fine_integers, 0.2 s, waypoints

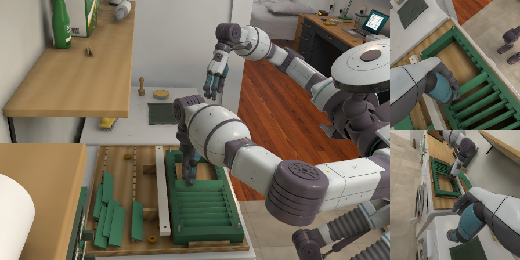R 557 -398 196, 0 0 -100, 59 81 0, 56, tips 21 19 153, 34 96 154, 9 96 155. L 701 29 67, 3 51 -86, 3 86 51, 1, tips 21 -46 153, 30 -67 154, 6 -67 154. Base. Camera 873 1059 825, -14 -87 -48, -99 12 7
55721,-39760,19574,9709,29858,-12,5632,2112,1932,15314,3378,9586,15445,927,9622,15466,70133,2874,6741,559,30122,8299,61,2120,-4603,15297,2970,-6710,15450,567,-6699,15433,0,0,0

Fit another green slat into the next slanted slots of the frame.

55691,-39727,19609,9708,29857,-15,5628,2111,1944,15316,3375,9591,15442,931,9618,15469,70107,3462,5835,504,30189,8316,18,2188,-6195,14778,2927,-5695,15050,620,-6024,15125,-13,2,0
